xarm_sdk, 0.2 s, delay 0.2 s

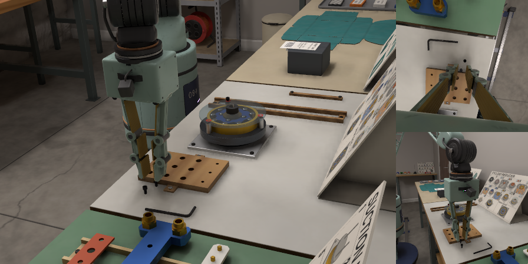R 418 -791 873, 0 0 -100, -100 0 0, 24. Base. Camera 934 -1622 1413, -39 81 -43, 91 41 -6
arm.set_servo_cartesian([418.5, -791.2, 872.7, 179.7, 0.2, -89.9])
arm.set_gripper_position(114)
base.move(0.0, 0.0, 0.0)

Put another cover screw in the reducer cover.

arm.set_servo_cartesian([420.5, -792.3, 854.0, 180.2, -0.1, -90.0])
arm.set_gripper_position(0)
base.move(0.0, 0.1, 0.0)
